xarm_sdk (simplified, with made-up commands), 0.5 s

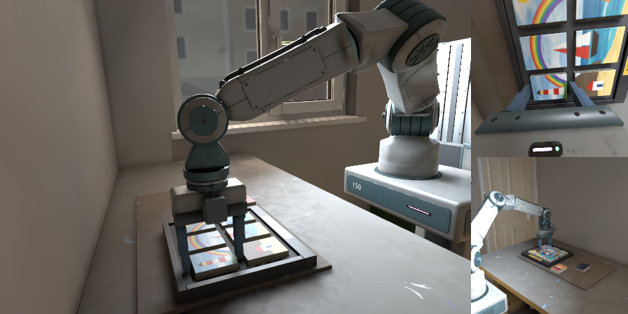R 672 174 38, 0 -1 -100, -100 -1 0, 78. Base. Camera 757 583 291, -30 -93 -21, -95 32 -5
arm.set_servo_cartesian([671.7, 173.6, 37.9, 179.8, -0.4, -89.2])
arm.set_gripper_position(605)
base.move(0.0, 0.0, 0.0)

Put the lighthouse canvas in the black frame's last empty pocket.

arm.set_servo_cartesian([671.9, 173.8, 59.7, 179.9, -0.5, -89.2])
